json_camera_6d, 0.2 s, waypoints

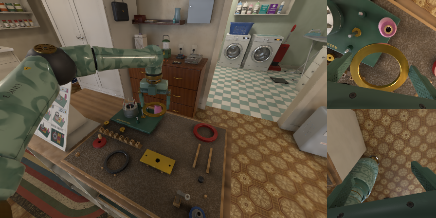R 447 174 161, 0 80 60, 91 25 -33, 110. L -39 -18 575, 0 82 58, 99 10 -14, 109. Base. Camera 469, 0 -80 -60
{"right": {"position": [0.447, 0.174, 0.161], "rotation": [0.412, -0.544, 0.731, 0.911, 0.250, -0.327], "gripper": 0.110}, "left": {"position": [-0.039, -0.018, 0.575], "rotation": [0.167, -0.571, 0.804, 0.986, 0.098, -0.136], "gripper": 0.109}, "base": [0.000, 0.000, 0.000]}

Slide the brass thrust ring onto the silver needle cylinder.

{"right": {"position": [0.447, 0.174, 0.161], "rotation": [0.412, -0.544, 0.731, 0.911, 0.249, -0.327], "gripper": 0.110}, "left": {"position": [-0.085, -0.041, 0.594], "rotation": [0.167, -0.556, 0.814, 0.986, 0.098, -0.135], "gripper": 0.100}, "base": [0.000, 0.000, 0.000]}
